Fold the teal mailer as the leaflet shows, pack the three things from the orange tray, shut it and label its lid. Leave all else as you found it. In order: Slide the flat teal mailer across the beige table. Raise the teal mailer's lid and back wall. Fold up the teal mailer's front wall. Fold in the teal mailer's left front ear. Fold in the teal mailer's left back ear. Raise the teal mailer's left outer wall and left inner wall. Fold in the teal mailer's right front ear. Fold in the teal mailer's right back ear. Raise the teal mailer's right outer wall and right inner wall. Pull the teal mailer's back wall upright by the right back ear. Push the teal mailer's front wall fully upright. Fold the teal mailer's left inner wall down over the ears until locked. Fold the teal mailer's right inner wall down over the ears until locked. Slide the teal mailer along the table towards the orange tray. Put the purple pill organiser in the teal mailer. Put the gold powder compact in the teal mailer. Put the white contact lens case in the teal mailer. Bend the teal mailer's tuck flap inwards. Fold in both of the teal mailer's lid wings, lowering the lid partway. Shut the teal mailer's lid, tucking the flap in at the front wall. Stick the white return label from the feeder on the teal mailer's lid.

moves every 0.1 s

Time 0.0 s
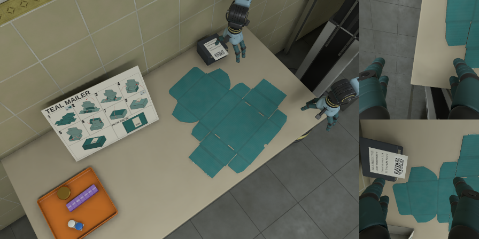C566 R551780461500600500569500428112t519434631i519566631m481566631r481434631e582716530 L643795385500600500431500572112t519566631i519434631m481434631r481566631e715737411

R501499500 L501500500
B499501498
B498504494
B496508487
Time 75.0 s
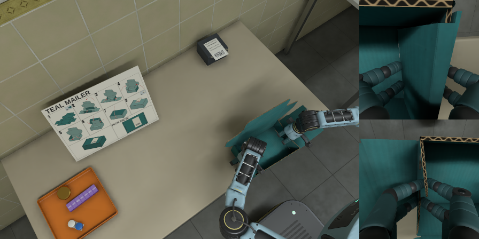C566 R613817370493599510417500445000t518503625i519517628m481507625r481493625e693772370 L566825341500600500415500447049t519532616i519467616m481468616r481532615e540758270

hold
hold
L499500499500501500500t500495496r500495496
L497500499500502500500
L497501499t500496496m500501500r500496496
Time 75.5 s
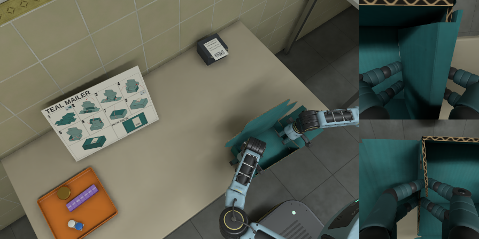C566 R613817370493599510417500445000t518503625i519517628m481507625r481493625e693772370 L566825341500600500415500448045t519529613i519468616m481467616r481530614e539758270

L497501499t500497497m500501500r500497497
L498501500t500497498m500501500r500497498
L498500500t500497498m500500499r500497498
L498500500t500496499i500499500m500499500r500496499
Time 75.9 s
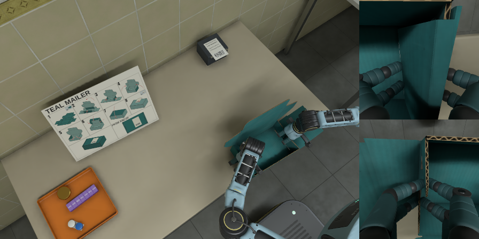C566 R613817370493599510417500445000t518503625i519517628m481507625r481493625e693772370 L565826341500600500414500449040t519525609i519468616m481468616r481525610e539758269

L498500499t500495499m500499500
L498500498t500495500r500495499
L498499498t500501500r500495499
L498499498r500495500
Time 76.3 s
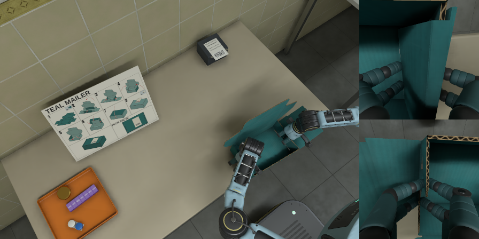C566 R613817370493599510417500445000t518503625i519517628m481507625r481493625e693772370 L564826341500600500414500449036t519520609i519468616m481467616r481521609e539758269

Lr500495500
L499500498t500494497i500510497m500511497r500493496
Lt500488493i500521491m500521491r500487490
Lt500486491i500527486m500528486r500483485
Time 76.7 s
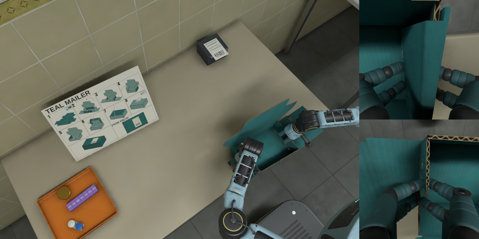C566 R613817370493599510417500445000t518503625i519517628m481507625r481493625e693772370 L563826340500600500414500449026t519517607i519475614m481474614r481515607e539758269

L500499499t500490493i500520489m500520489r500486488
Lt500493494i500514492m500515492r500487490
Lt500495495i500507498m500507497r500491495
Lt500487493i500507491m500508490r500485495
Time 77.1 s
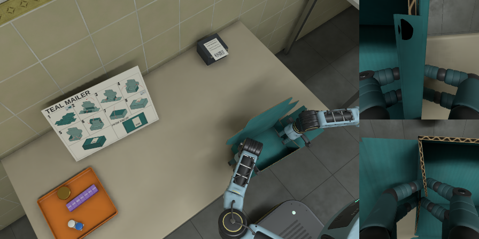C566 R613817370493599510417500445000t518503625i519517628m481507625r481493625e693772370 L563826340500600500414500449006t519511605i519488608m481488608r481508601e539758268

Lr500485496
Lt500489494i500508491
Lt500492495i500510491m500511490
Li500512490
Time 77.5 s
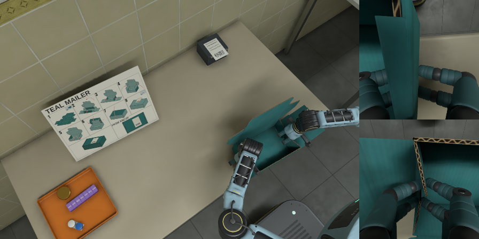C566 R613817370493599510417500445000t518503625i519517628m481507625r481493625e693772370 L563826340500600501414500449003t519504605i519485608m481484608r481503603e539758268

Lt500494495i500510492m500511491r500491496
L502503500498500502500t500496497i500506496m500507495r500495499
L501507500497500505500t500497498i500503498m500504497r500497501
L501511500496500507500t500498498i500502498m500502497r500498501
L501511499495501508500t500498498i500500499m500501498r500499501
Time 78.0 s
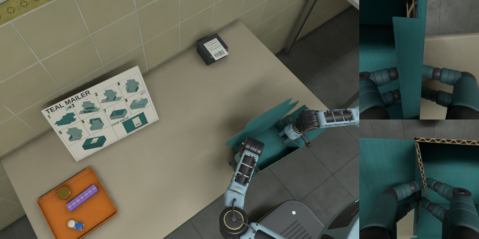C566 R613817370493599510417500445000t518503625i519517628m481507625r481493625e693772370 L563828340496600498414495448005t519504605i519483608m481483608r481504604e540758270

L501512499495501508500t500499498m500500499r500499501
L501515499495500507500t500499500i500499501
L502515499t500502503i500501499m500501499r500500501
L502514499497500504500i500501499
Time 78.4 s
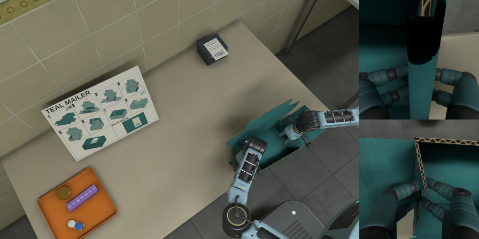C566 R614817370493599510417500445000t518503625i519517628m481507625r481493626e693772370 L562829340490599495415488449007t519505605i519482607m481481607r481504606e542758273

hold
Lm500501500
hold
L501513499498500502500
R501498503500502500500t500511492i500490496m500492496r500508496 L502508499502500496500t500498499i500504498m500505498r500496498
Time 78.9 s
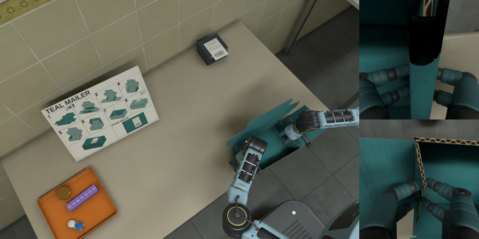C566 R614817370493599510417500445000t518503625i519517628m481507625r481493626e693772370 L562829340490599495415489449008t519506607i519482607m481481607r481504606e542759273

R502496504500505500500 L502503499505500490500t500497498i500506497m500506497r500495497
R502496504 L501502499505500491500t500495498i500507497m500507497r500494497
Ri500488496 Lr500493496
hold
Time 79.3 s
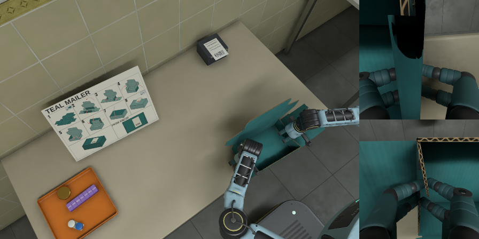C566 R614816371493599511414500448000t518504625i519518628m481507625r481493626e693772371 L563829340500600501414500449004t519505607i519484607m481484607r481504607e539760269

hold
Lm500506496
L501502498
hold
hold
R501499499
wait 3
Rt500507495i500491498m500495498r500505498
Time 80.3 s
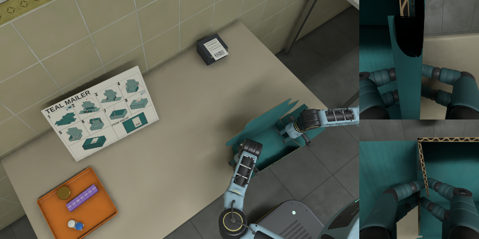C566 R614816371493599511414500448000t518504625i519518628m481507625r481493626e694772371 L563829340500600500414500449004t519505607i519484607m481483607r481504607e539760269

Rt500490506i500504504m500510506r500490506
Rt500462512i500523506m500529509r500466510
Rt501442509i500541504m500548507r500448506
Rt501449501i500542499m500546501r500456500
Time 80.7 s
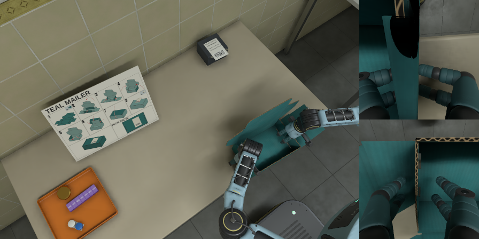C566 R614816371493599510414500449052t518469637i519537635m481531634r481465635e694772371 L563829340500600501414500449004t519504607i519484607m481483607r481504607e539760269

Rt501465495m500535497r500469496
Rt500481494
Rt500491497i500506498r500492498
Rt500497499m500503499
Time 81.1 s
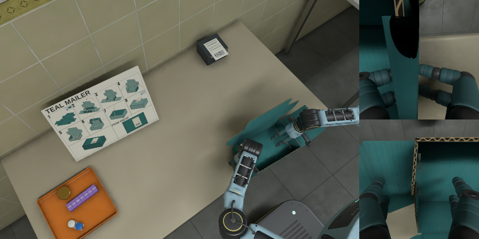C566 R614816371494599510414500449112t519434631i519565631m481565632r481435632e694772371 L563829340500600501414500449004t519504607i519484607m481483607r481504607e539760269

R501497499t500507500i500494499m500494499r500506499
R501484497t500513500i500488500m500488500r500511500
R502469495t500512500i500488500m500489500r500511500
R504456495t500511500i500488500m500489500r500511500
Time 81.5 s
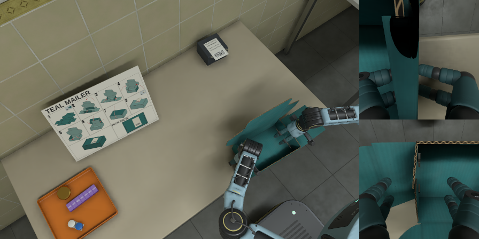C566 R615811370493599510414500449094t519445631i519555631m481556632r481444632e693770371 L563829340500600501414500449004t519504607i519484607m481483607r481504607e539760268

R508452498498500502500t500512499i500489500m500489500r500511500e504476508
R518456506495500506500t500512494i500489495m500489497r500510498e524471508
R528464516491499510500t500513487i500488488m500489491r500510491
R539471527487499515500t500505491i500488487m500486485r500513486
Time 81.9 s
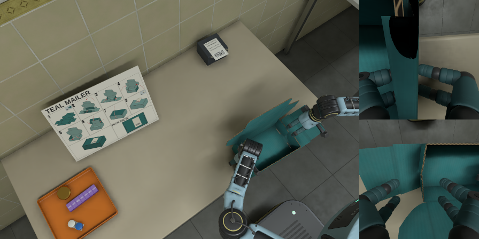C566 R621794373485599503415489448061t519463622i519540625m481541627r481458627e701762374 L563829340500600501414500449004t519504607i519484607m481483607r481504607e539759269

R546477533485499518500t500505492i500495492m500495491r500506491
R549487534484499520500t500505495i500495494m500495493r500505493
R549500531484499520500t500501500i500500499m500501500r500500499
R548517529484499520500t500503499i500494498m500494498r500506498
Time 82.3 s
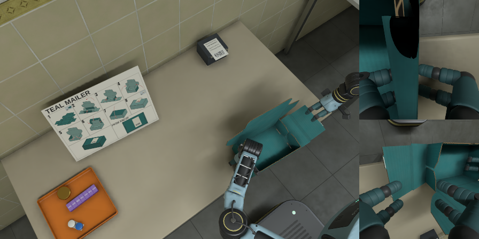C566 R638791385461591483423458453052t519466618i519534618m481535619r481464619e726758367 L563829340500600501414500449004t519504607i519484607m481483607r481504607e539760268

R547530528484499520500t500500499i500500499m500499498r500502498
R546536527485499520500t500504498i500495499m500495499r500505499
R543534524487499518500t500507497i500490497m500491497r500509497
R533526518490500514500t500499500i500501500m500501500r500499500
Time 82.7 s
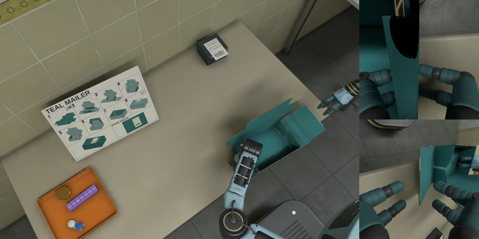C566 R652801393444576468435435461043t519470616i519529617m481530617r481470618e739755359 L563829340500600501414500449004t519504607i519484607m481483607r481504607e539760268

R521517511494500509500t500498500i500503499m500502498r500498498
R510508504497500504500m500504499
hold
hold
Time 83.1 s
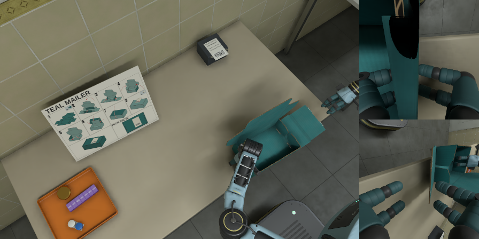C566 R657806396438569464440428465048t519468616i519532616m481532616r481468616e740755358 L563829340500600501414500449004t519504607i519484607m481483607r481504607e539760268

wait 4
R499499498
hold
hold
hold
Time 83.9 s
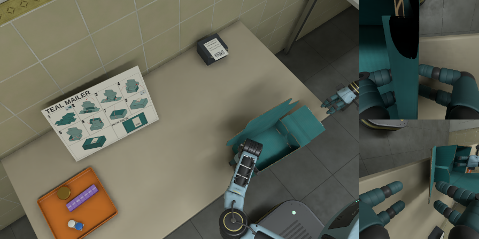C566 R657805396438569464440428465048t519468616i519532616m481532616r481468616e740755358 L563829340500600501414500449004t519504607i519484607m481483607r481504607e539760268

R498515498499500501500
R495530496498500503500
R495540496498500504500
R494539495499500503500
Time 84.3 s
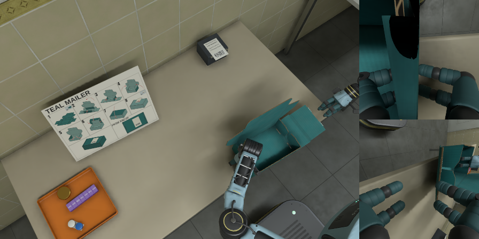C566 R656814396436567462442425467048t519468616i519532616m481532616r481468616e738759358 L563829340500600501414500449004t519504607i519484607m481483607r481504607e539760268

R486526490
R475509484
R467490480499500502500
R465478479498500503500
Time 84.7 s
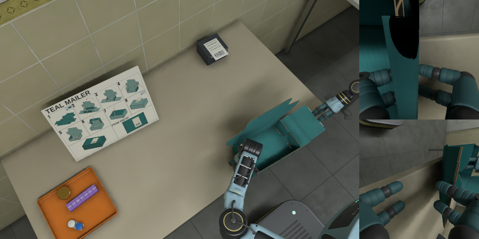C566 R649819391435565461444424467048t519468616i519532616m481532616r481468616e736764359 L563829340500600501414500449004t519504607i519484607m481483607r481504607e539760268

R465473479498500505500
R465475479498500505500
R465481479497500505500
R465487479497500505500 Li500506496
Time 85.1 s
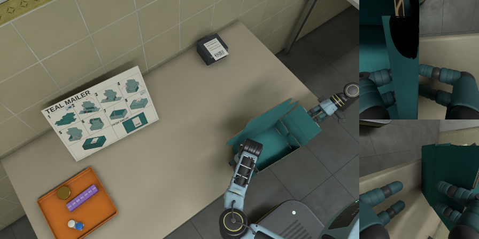C566 R636811384431560460448420469048t519468616i519532616m481532616r481468616e734765360 L563829340500600501414500449004t519504607i519484607m481483607r481504607e539760268

R464489479497500506500
R464490479497500506500e486511505
R463491478
R463493477499500501500
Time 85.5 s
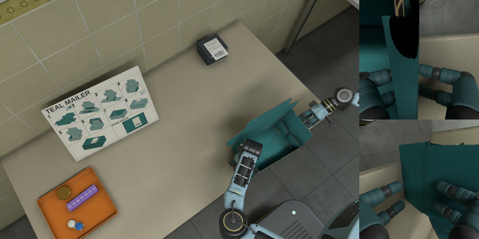C566 R623807376428555457453416473048t519468616i519532616m481532615r481468616e729769362 L563829340500600501414500449004t519504607i519484607m481483607r481504607e539760268

R466498479504500494500
R472503483508500486500
R480507487511500481500
R486508491512500479500m500502501
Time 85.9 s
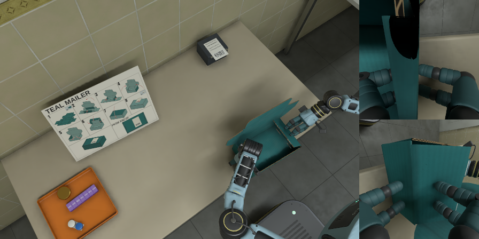C566 R613808370436566461443425467047t519468616i519531615m481531615r481468616e720771365 L563829340500600501414500449004t519504607i519484607m481483607r481504607e539760268

R492508495513500479500
R495508497513501479500i500501501
R497509498513501479500i500501501
R498509498512500478500m500502501
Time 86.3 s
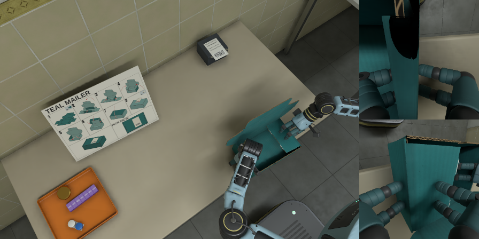C566 R611811369454585473427447457048t519468616i519532616m481532615r481468616e711769369 L563829340500600501414500449004t519504607i519484607m481483607r481504607e539760268

R498509499512500478500i500501501
R499509499512500478500m500501501
R499508499513500478500e462491507
R499508499513500478500
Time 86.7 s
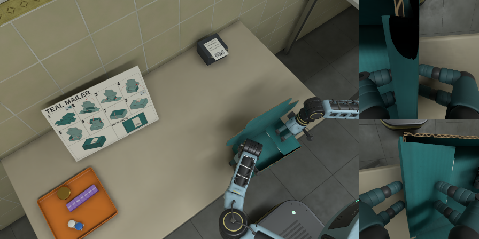C566 R611815369479597487416475451049t519468616i519533616m481533616r481468616e698767372 L563829340500600501414500449004t519504607i519484607m481483607r481504607e539759268

R500513499512500480500
R502519500510500482500m500499500
R503524500i500500499
R503524500503500496500i500499499m500499499
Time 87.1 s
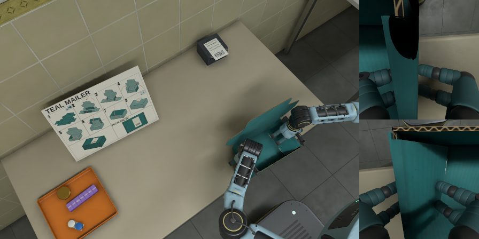C566 R611820369499600499414498449049t519468616i519533616m481533616r481468616e688766372 L563829340500600501414500449004t519504607i519484607m481483607r481504607e539759269

R502518500
hold
hold
hold
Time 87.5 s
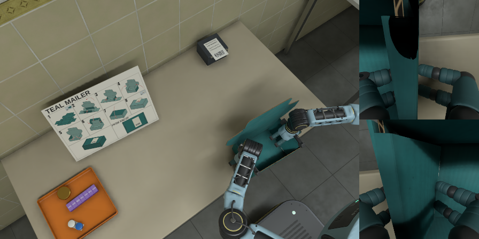C566 R611825369500600500414500449047t519468616i519532615m481532615r481468616e688768372 L563829340500600501414500449004t519504607i519484607m481483607r481504607e539759268

hold
R502500500t500505496r500505496
R503500501
R503501501t500504496r500504496
R503501501t500502497r500503497
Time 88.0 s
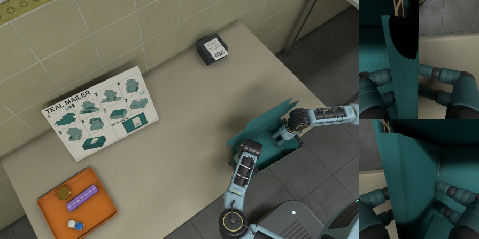C566 R612825370500600500414500449043t519473612i519532615m481532615r481473612e688768372 L563829340500600501414500449004t519504607i519484607m481483607r481504607e539759268

R503500500t500502498r500503498
R504500500t500503498r500503498
Rt500504499r500503499
R503500501t500504499r500503499
